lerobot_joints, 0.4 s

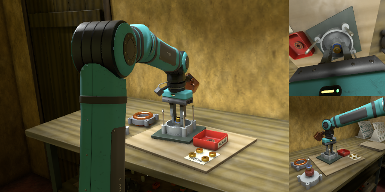R joints -12 9 99 0 72 22, 721 138 67, 0 0 -100, 17 99 0, 31. Camera -375 -445 509, 80 54 -26, 54 -84 -7
{"j1.pos": -11.9, "j2.pos": 8.7, "j3.pos": 99.3, "j4.pos": -0.2, "j5.pos": 71.6, "j6.pos": 21.7, "grip.pos": 28}

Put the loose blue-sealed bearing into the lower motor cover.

{"j1.pos": -12.0, "j2.pos": 9.0, "j3.pos": 100.1, "j4.pos": -0.3, "j5.pos": 70.6, "j6.pos": 21.8, "grip.pos": 0}
